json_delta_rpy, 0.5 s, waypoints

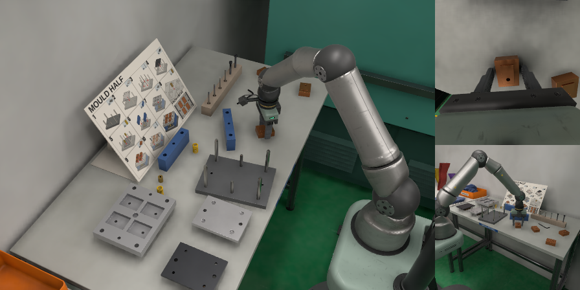R 495 -272 879, 0 0 -100, 60 -80 0, 57. Base. Camera 156 850 1991, 30 -63 -72, -91 -42 0

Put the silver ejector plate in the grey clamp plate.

{"arm": {"position": {"x": 3.3, "y": -1.3, "z": 12.6}, "grip": 0.30}}
